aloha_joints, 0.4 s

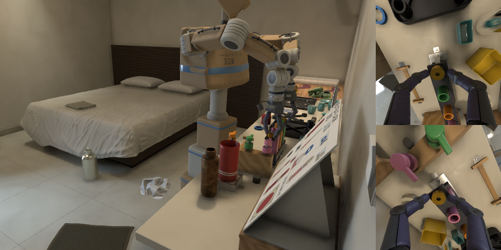R joints 103 18 -126 84 -59 14 4, 444 -225 151, 0 0 -100, -88 47 0, 36, tips 0 -27 146, 0 26 147. L joints 94 -10 -110 69 -71 11 -9, 394 26 150, 0 0 -100, 100 1 0, 35, tips 0 26 146, 0 -26 147. Torso joints 590. Base. Camera 858 -1225 544, -63 70 -33, 74 67 1
[1.648, -0.175, -1.928, 1.201, -1.244, 0.196, -0.164, 0.28, 0.000, 0.026, 0.146, 0.000, -0.026, 0.147, 1.793, 0.318, -2.197, 1.461, -1.033, 0.253, 0.069, 0.29, 0.000, -0.027, 0.146, 0.000, 0.026, 0.147, 0.590, 0.000, 0.000, 0.000]

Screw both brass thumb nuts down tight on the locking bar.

[1.652, -0.173, -1.925, 1.210, -1.247, 0.194, 0.790, 0.28, 0.000, 0.026, 0.146, 0.000, -0.025, 0.147, 1.818, 0.308, -2.239, 1.469, -0.993, 0.281, -0.847, 0.28, 0.000, -0.027, 0.146, 0.000, 0.026, 0.147, 0.587, 0.000, 0.000, 0.000]
